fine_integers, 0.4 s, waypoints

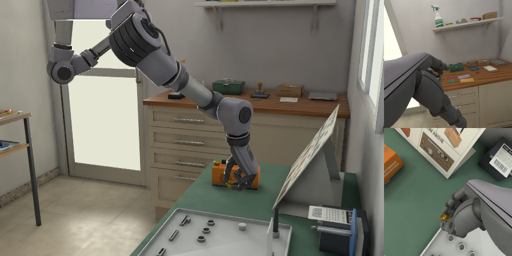R 208 -498 111, -25 48 -84, 63 -58 -52, 13, tips 14 33 124, 22 61 126, 5 60 125, -12 42 56, -28 39 51. L 438 333 452, 62 -12 -77, -64 -66 -41, 96, tips 15 13 123, 26 -106 124, 5 -107 125, -16 -106 122, -40 -102 103. Base. Camera -487 -1280 550, 56 79 -26, 81 -58 -1
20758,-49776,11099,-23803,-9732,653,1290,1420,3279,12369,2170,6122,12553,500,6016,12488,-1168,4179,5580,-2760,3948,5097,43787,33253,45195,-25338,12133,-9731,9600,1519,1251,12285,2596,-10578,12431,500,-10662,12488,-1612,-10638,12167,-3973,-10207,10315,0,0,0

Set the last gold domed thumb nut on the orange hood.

28828,-45533,12259,-21463,-17391,-924,47,1525,4566,11975,2074,5352,12321,500,5411,12297,-1155,4183,5572,-2737,3956,5090,43785,33247,45194,-25282,12232,-9625,9600,1453,1254,12304,2599,-10510,12419,500,-10590,12493,-1612,-10641,12165,-3973,-10203,10318,11,2,-4
